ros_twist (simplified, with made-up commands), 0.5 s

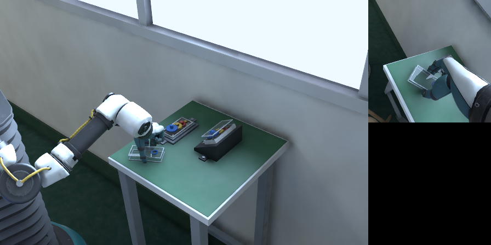R 465 -339 819, 0 0 -100, 70 71 0, 46, tips 15 15 125, 24 76 126, 6 76 126, -10 40 67, -21 39 59. Base. Camera 27 -1250 1649, 43 68 -59, 82 -57 -5

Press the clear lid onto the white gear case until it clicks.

twist: {linear: {x: 0.000, y: 0.000, z: 0.000}, angular: {x: 0.00, y: 0.00, z: 0.00}}
gripper: {position: 0.029}
thumb: {thumb_x: 0.006, thumb_y: 0.061, thumb_z: -0.020}
index: {index_x: -0.004, index_y: -0.030, index_z: -0.008}
middle: {middle_x: -0.002, middle_y: -0.031, middle_z: -0.012}
ring: {ring_x: 0.000, ring_y: 0.000, ring_z: -0.010}
little: {little_x: 0.001, little_y: 0.000, little_z: -0.007}
cmd_vel: {linear: {x: 0.000, y: 0.000}, angular: {z: 0.000}}
